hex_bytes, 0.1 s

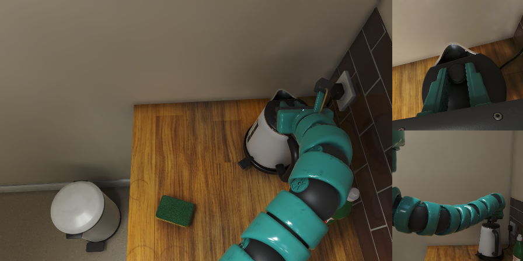R 221 648 385, -1 67 75, 100 0 2, 23. Camera 889, -1 90 44, 100 1 0

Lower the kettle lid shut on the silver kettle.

8008007FF800800800E0E
